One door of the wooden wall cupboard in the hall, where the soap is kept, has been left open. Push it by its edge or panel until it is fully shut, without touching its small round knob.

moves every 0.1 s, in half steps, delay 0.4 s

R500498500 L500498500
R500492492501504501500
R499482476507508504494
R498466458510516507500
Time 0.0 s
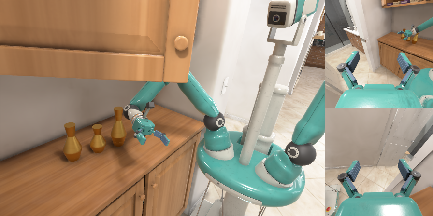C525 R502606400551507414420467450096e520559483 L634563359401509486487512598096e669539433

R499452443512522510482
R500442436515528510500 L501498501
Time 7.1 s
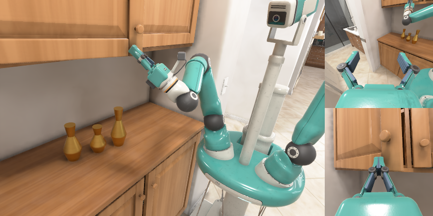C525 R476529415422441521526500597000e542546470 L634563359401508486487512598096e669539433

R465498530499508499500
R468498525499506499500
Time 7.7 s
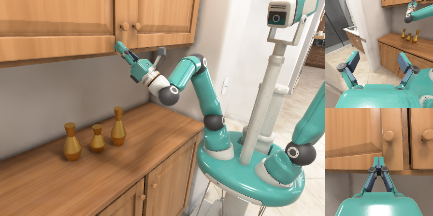C525 R463529426424442528534500594000e538547473 L634563359401509486487512598096e669539433

hold
hold
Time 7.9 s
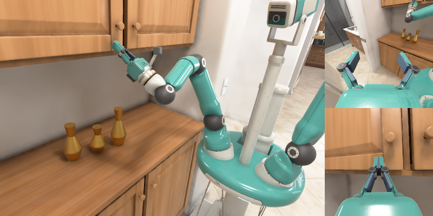C525 R460529428424442529536500593000e537548473 L634563359401509486487512598096e669539433

hold
R500498500
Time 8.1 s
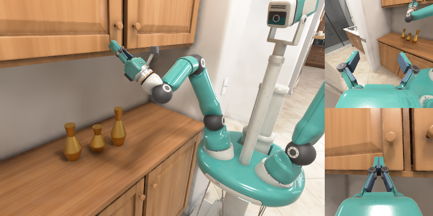C525 R458529429424443530537500593000e537548473 L634563359401509486487512598096e669539433

R500498500
R510500490
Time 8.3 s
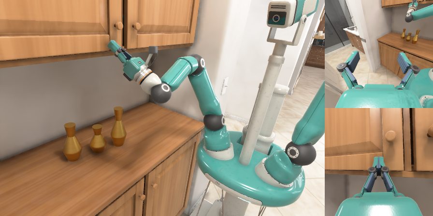C525 R458529429424443530537500593000e537548474 L634563359401508486487512598096e669539433

R526504478500502500535
R541512459
R547520442500500500540
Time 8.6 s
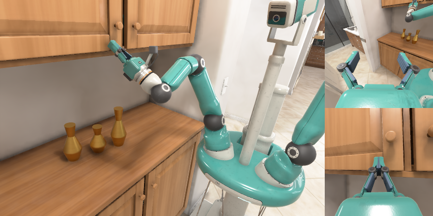C525 R458529429424443530537500593000e537548474 L634563359401509486487512598096e669539433

R545530428500500500540
R539538422499500501540
